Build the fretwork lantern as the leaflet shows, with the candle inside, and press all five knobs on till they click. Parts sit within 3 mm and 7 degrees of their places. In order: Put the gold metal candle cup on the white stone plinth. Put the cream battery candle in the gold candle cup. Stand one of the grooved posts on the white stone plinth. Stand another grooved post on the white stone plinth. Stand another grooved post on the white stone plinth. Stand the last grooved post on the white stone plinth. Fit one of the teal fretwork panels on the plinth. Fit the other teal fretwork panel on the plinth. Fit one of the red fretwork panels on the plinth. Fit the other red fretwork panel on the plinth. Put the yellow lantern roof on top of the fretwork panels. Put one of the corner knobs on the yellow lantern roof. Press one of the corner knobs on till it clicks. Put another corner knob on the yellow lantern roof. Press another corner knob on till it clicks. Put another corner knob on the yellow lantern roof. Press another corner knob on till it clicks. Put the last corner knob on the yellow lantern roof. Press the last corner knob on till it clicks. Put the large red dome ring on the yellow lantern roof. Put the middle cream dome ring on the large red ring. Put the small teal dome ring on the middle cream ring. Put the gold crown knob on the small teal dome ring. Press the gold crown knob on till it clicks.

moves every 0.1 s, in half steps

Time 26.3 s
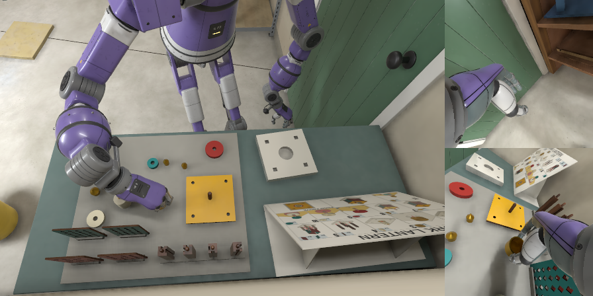C562 R461673300499600499596500472026t515518625i516573625m506545563r490543556e406641368 L578777431492600502403492524040t515481624i521426625m504426625r488425622e580658453

R598488563502498498500
R597490559
R599492558
R600492556e547530491
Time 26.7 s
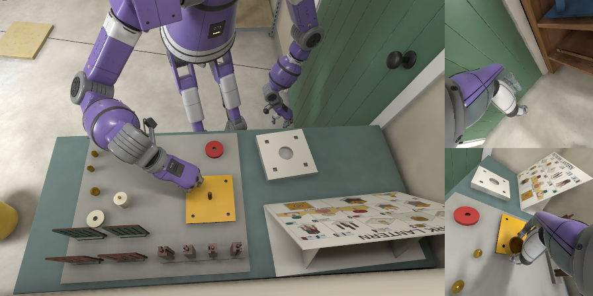C562 R481671312500600500596500473026t515518625i516573625m506545563r490543556e411646368 L579776431492600502403492524040t515481624i521426625m504426625r488425622e580658453

R602492556e557534489
R604494553e564534485
R601496550502500500500e570530484
R603496549e579530485
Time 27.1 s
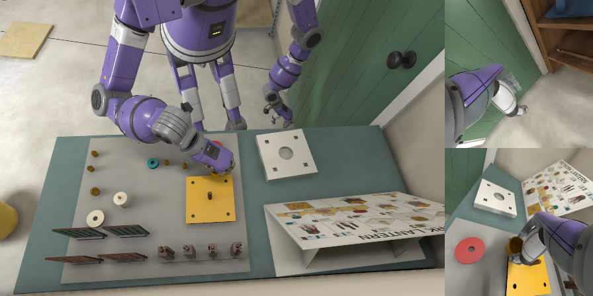C562 R503670323500600500596500472026t515518625i516573625m506545563r490543556e424653365 L579776431492600502403492524040t515481624i521426625m504426625r488425622e580658453

R607496547
R604498545
R606498543
R606500541
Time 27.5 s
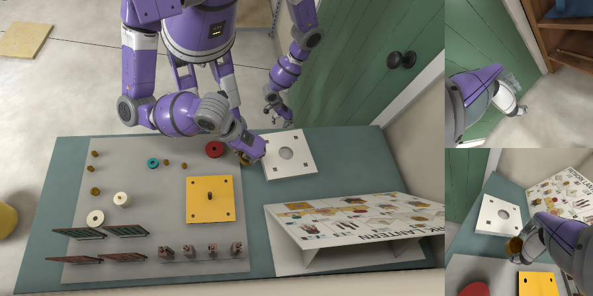C562 R525670333500600501596500472026t515518625i516573625m506545563r490543556e442657362 L579776431492600502403492524040t515481624i521426625m504426625r488425622e580658453

R610502540
R605506535
R597510530e575496498
R580516523t502517497i501484497r500501500e550486484
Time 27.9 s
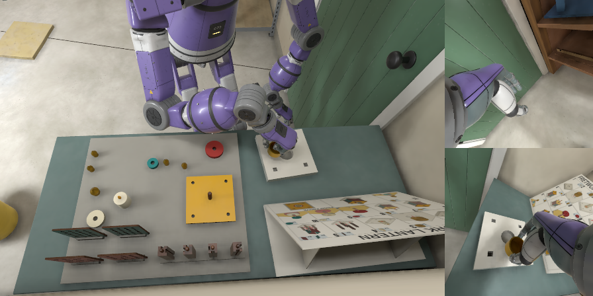C562 R547671340500600501596501473026t515518625i516573625m506545563r490543556e461658362 L579776431492600502403492524040t515481624i521426625m504426625r488425622e580658453

R556522514e522484477
R530522506e505490483
R511512502e498496492
hold
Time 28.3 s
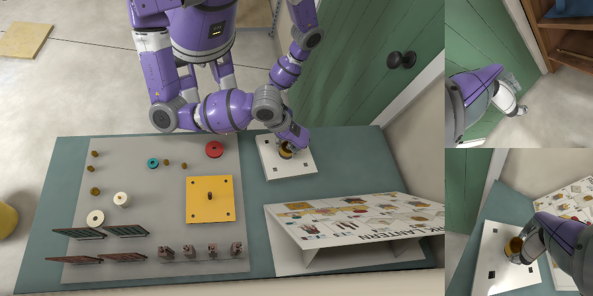C562 R555674342500600501596500473026t516518625i515573625m506545563r490543556e464656358 L578777431492600502403492524040t515481624i521426625m504426625r488425622e580658453

R500500500
hold
R500502498
R499506496
R501510494
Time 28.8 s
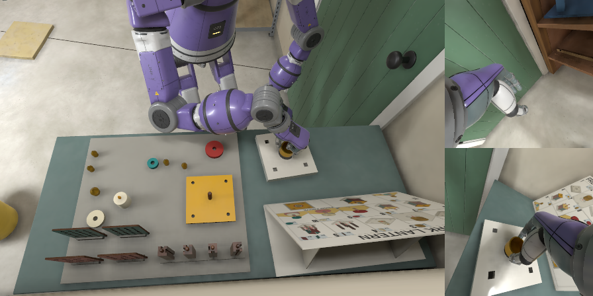C562 R555675342500600501596500473026t516518625i514573625m506545563r490543556e464656358 L579776431492600502403492524040t515481624i521426625m504426625r488425622e580658453

R501510496
R500506498500500498500
R500504500
R500504500
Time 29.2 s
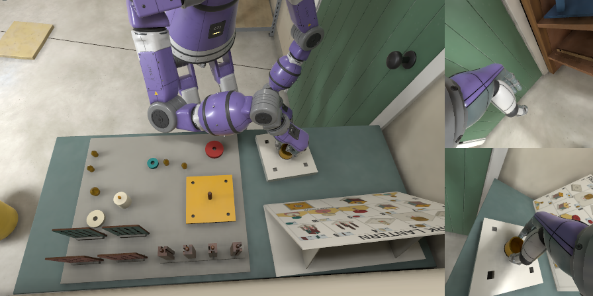C562 R555676341501600500596499473026t516518625i514573625m506545563r490543556e463656359 L579777431492600502403492524040t515481624i521426625m504426625r488425622e580658453

R500506500
R500506500
R500508500
R500508500
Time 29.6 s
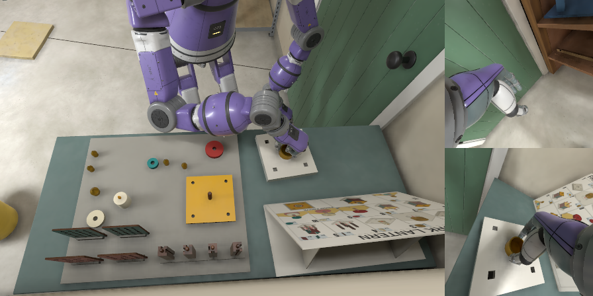C562 R555678341501600500596499473026t516518625i514573625m506545563r490543556e463656359 L579776431492600502403492524040t515481624i521426625m504426625r488425622e580658453

R500510500t500517496
R500510500
hold
hold
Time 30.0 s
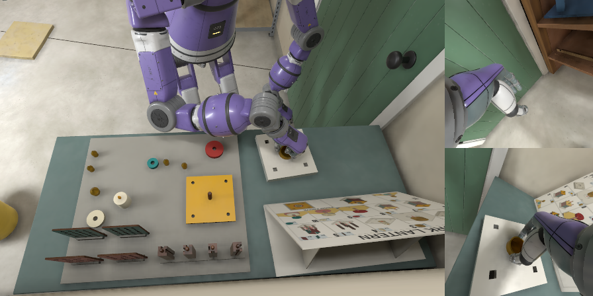C562 R555680341501600500596499473026t515518624i514573625m506545563r490543556e462657360 L579777431492600502403492524040t515481624i521426625m504426625r488425622e580658453

R500500500
hold
Rt500513498i502486497
Rt500505499i501495499
Rt500499500i500501500
Rt500499500i500501500
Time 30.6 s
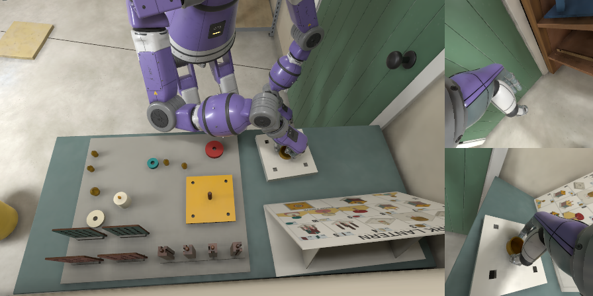C562 R555680341501600500596499473028t515517624i515574625m506545563r490543556e462657360 L579777431492600502403492524040t515481624i521426625m504426625r488425622e580658453

Rt500499500i500502500
Rt500498500i500502500
Rt500495500i500506500m500500501r500499501
Rt500493500i500508500m500499505r500498505
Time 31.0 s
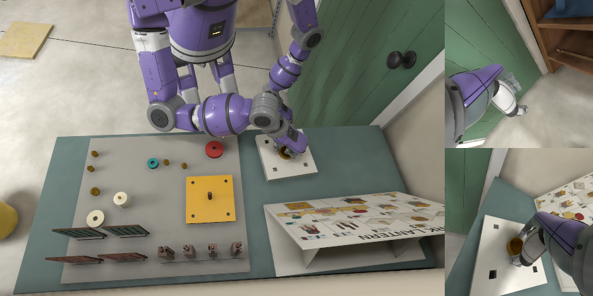C562 R555680341501600500596499473034t515513624i515579626m506545564r490543556e462657360 L579777431492600502403492524040t515481624i521426625m504426625r488425622e580658453

Rt500496500m500500506r500497506
Rm500500506r500498506
R500498500m500500506r500499505
R498478498r500500504
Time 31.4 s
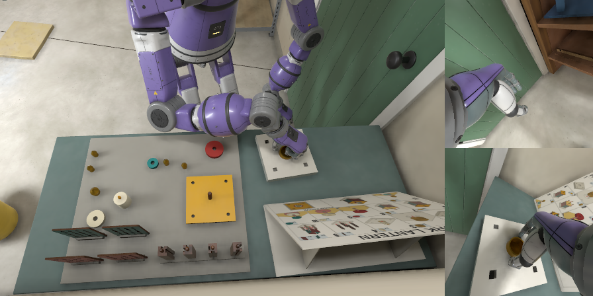C562 R555679341501600500596499473039t515510624i515584625m506544572r490540564e462657360 L579777431492600502403492524040t515481624i521426625m504426625r488425622e580658453

R491456498500502500500
R461452487500504500500m500500501
R424464474500508502500
R400482468500508502500
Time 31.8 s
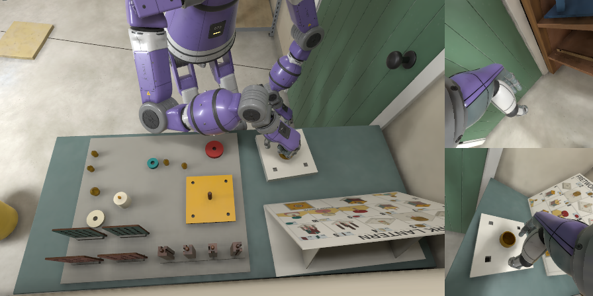C562 R544671338501600500595499469039t515510624i515584625m506544574r490540566e457655357 L579777431492600502403492524040t515481624i521426625m504426625r488425622e580658453

R395492465500508502500
R395498465500508500500
R394500466500510500500
R394502466500510502500
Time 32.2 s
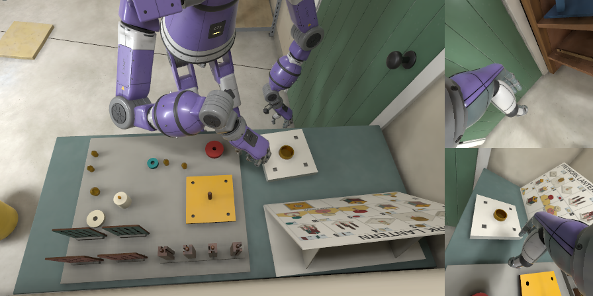C562 R522670331501600500593499463039t515510624i515584625m506544574r490540566e437653358 L579777431492600502403492524040t515481624i521426625m504426625r488425622e580658453

R395502465500508502500
R393500464500508502500
R394500466500508502500
R396500467500508500500
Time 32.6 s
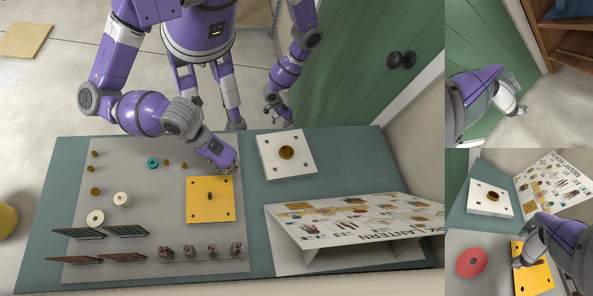C562 R500670324500600500591500458039t515510624i515584625m506544574r490540566e416646362 L579777431492600502403492524040t515481624i521426625m504426625r488425622e580658453

R394498466500510500500
R394498466500510502500e423448535
R393498464500508502500e432448538
R395496465500508502500e440450538
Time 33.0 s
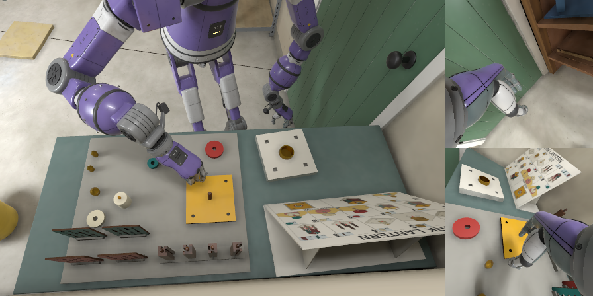C562 R478669316500600500588500452039t515510624i515584625m506544574r490540566e399635370 L579776431492600502403492524040t515481624i521426625m504426625r488425622e580658453

R395494465500510502500e448456539
R394494466500510500500e463468538
R395494465500508500500e473480538
R395490465500508502500e482488532
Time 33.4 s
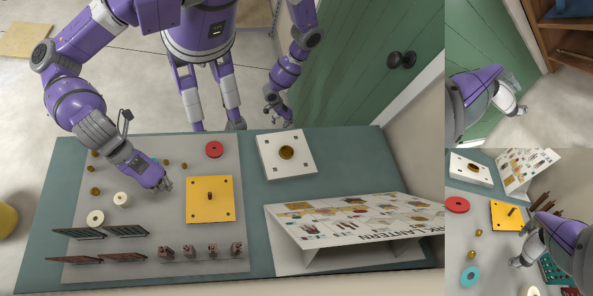C562 R456668309501600500584499446039t515510624i515584625m506544574r490540566e391628378 L579776431492600502403492524040t515481624i521426625m504426625r488425622e580658453

R395488465500510502500
R400488466500510502500
R411488470500508502500
R433490478
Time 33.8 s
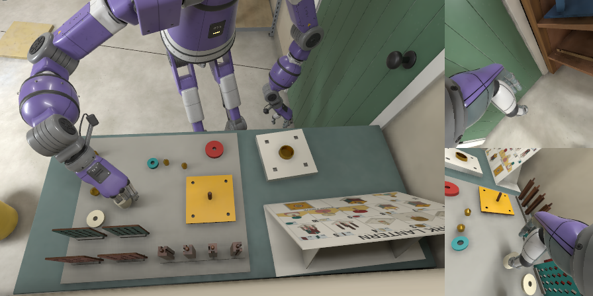C562 R436665303500600500581500441039t515510624i515584625m506544574r490540566e389627382 L578777431492600502403492524040t515481624i521426625m504426625r488425622e580658453

R450492483
R474496491
R489498496
hold
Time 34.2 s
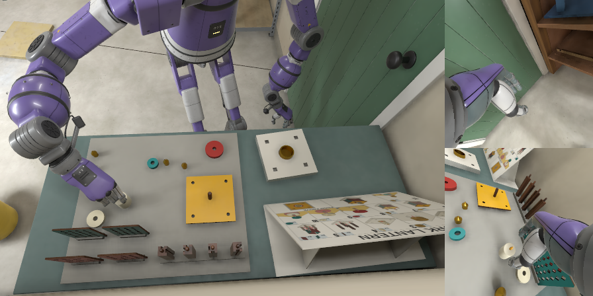C562 R431664301500600500581500441039t515510624i515584625m506544574r490540566e388626382 L579777431492600502403492524040t515481624i521426625m504426625r488425622e580658453

hold
R506514499t500502500i500498500
R507528497500502500500
R506538497t501507500i501493500m500500499r500500499
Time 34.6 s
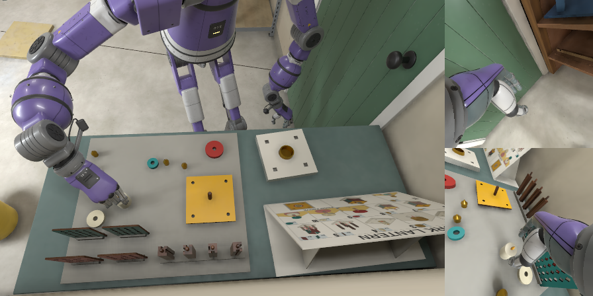C562 R432668301499600500581500441036t515512624i515582626m506544574r490540566e389627382 L579777431492600502403492524040t515481624i521426625m504426625r488425622e580658453

R504542497t500503500i500496500m500500501r500500501
R502540500t500506500i500495500m500499500r501500500
R502534500t500499500i500501500m500500501r500500501
R500528500t500499500i500501500
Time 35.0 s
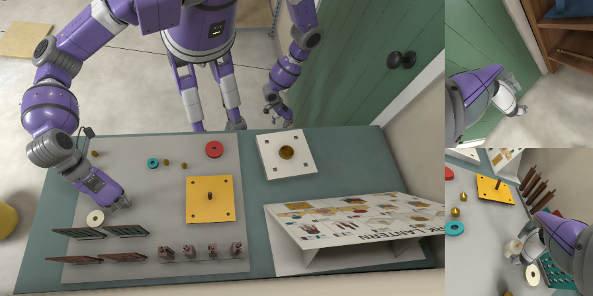C562 R432676300500600500580500441030t515516624i515578626m506544574r490540566e390629383 L579776431492600502403492524040t515481624i521426625m504426625r488425622e580658453

R500522500
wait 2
R500500500
hold
Rt500503500i500497500
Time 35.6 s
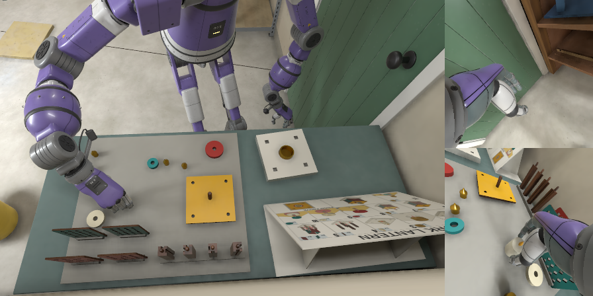C562 R432678300500600500580500441031t515515624i515578626m506544575r490540566e391630383 L579776431492600502403492524040t515481624i521426625m504426625r488425622e580658453

Rt500505500i500495500
Rt500505500i500495500
Rt500504500i500494500
Rt500504500i500494500
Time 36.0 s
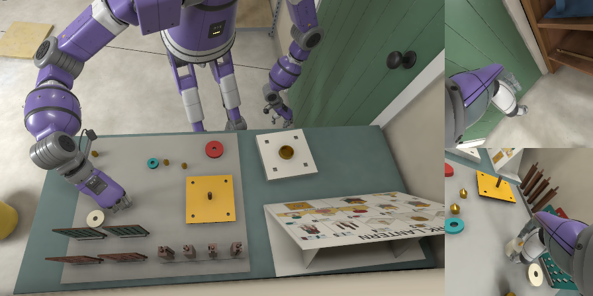C562 R432678300500600500580500441023t515520624i515572626m506544575r490540566e391630383 L579777431492600502403492524040t515481624i521426625m504426625r488425622e580658453

Rt500504500i500494500
Rt500501500i500498500
Rt500506499i501493498m500500498r500500499
Rt501512497i502487496m500500497r500500497
Rt501516497i502484496m500500497
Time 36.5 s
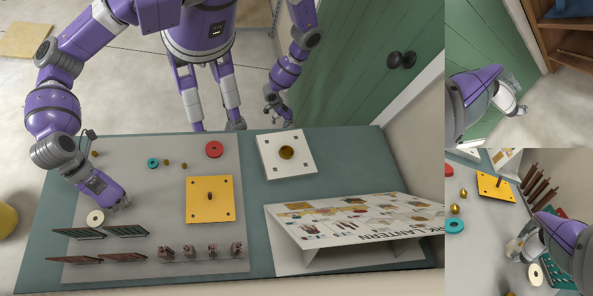C562 R432678300500600500580500441020t515521624i516569625m506544572r490540564e391630383 L579777431492600502403492524040t515481624i521426625m504426625r488425622e580658453

R500498500m500500497r500500497
R500494500t501516497m500500497r500500497
R500486500m500500497
R500474500m500500497r500500497
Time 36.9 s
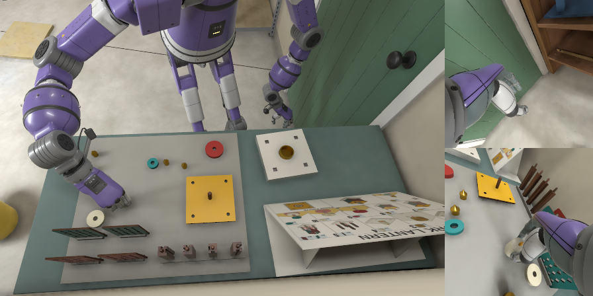C562 R432676300500600500580500441020t515522624i515569625m506544568r490540561e390630383 L579776431492600502403492524040t515481624i521426625m504426625r488425622e580658453

R500466500
R500474500m500500497r500501497
hold
Rm500500497r500501498
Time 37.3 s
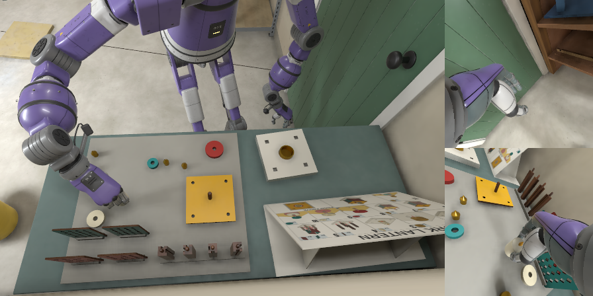C562 R432672301500600500580500441020t515522624i515569625m506544565r490541557e389628382 L579777431492600502403492524040t515481624i521426625m504426625r488425622e580658453

hold
R504498499
R526494507m500501499r500501499
R552488516
R579486528
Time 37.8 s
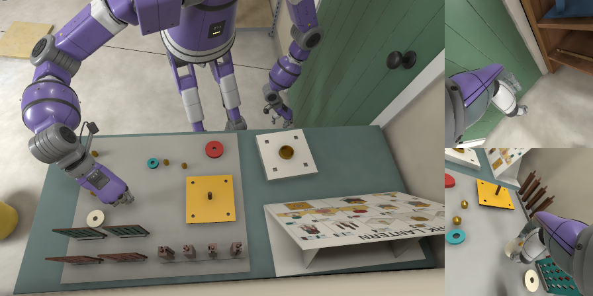C562 R437671302499600500580500441020t515522624i515569625m506545563r490542556e390628382 L578776431492600502403492524040t515481624i521426625m504426625r488425622e580658453

R596486534
R607488536
R611488536
R609488536502500500500
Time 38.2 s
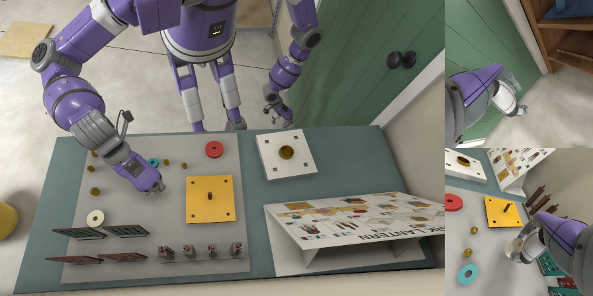C562 R459668309499600500580501441020t515522624i515569625m506545563r490543556e391628378 L579776431492600502403492524040t515481624i521426625m504426625r488425622e580658453

R609490538
R609492538
R611492538500498500500e564550451
R611490538
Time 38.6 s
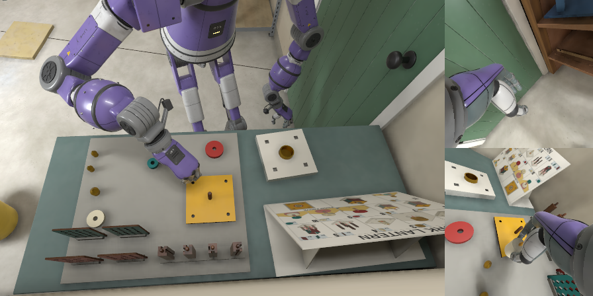C562 R482666317498600501581502441020t515522624i515569625m506545563r490543556e400634367 L578776431492600502403492524040t515481624i521426625m504426625r488425622e580658453

R609492536
R611492538
R611494538500500500500
R609494538
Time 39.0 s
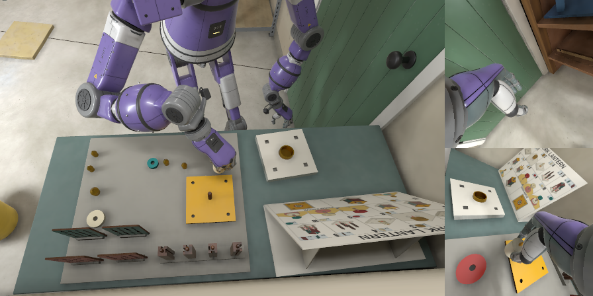C562 R504665325498600501581502441020t515522624i515569625m506545563r490543556e420646358 L579776431492600502403492524040t515481624i521426625m504426625r488425622e580658453

R609496536502500500500
R609496536
R609498536
R611500538500500500500
